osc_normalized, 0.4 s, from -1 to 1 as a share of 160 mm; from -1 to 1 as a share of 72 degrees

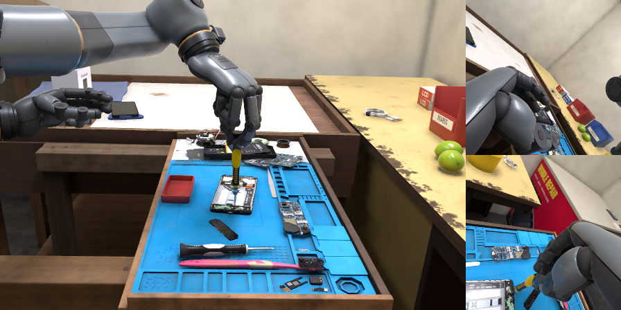R 728 -155 133, 1 -8 -100, 44 -89 8, 4, tips 16 35 123, 24 55 125, 6 56 124, -14 43 56. L 540 26 150, 89 -45 -6, -46 -89 -5, 42, tips 17 -17 124, 26 -76 124, 6 -75 124, -13 -41 66. Camera 451 -746 353, 39 85 -36, 91 -40 3

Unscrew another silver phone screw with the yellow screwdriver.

[-0.002, 0.000, 0.003, -0.005, -0.001, -0.219, 1.00, 0.000, 0.000, 0.000, 0.000, 0.000, 0.000, 0.000, 0.000, 0.000, 0.000, 0.000, 0.000, 0.000, -0.001, 0.000, 0.000, 0.000, 0.000, 0.13, 0.000, 0.000, 0.000, 0.000, 0.000, 0.000, 0.000, 0.000, 0.000, 0.000, 0.000, 0.000]
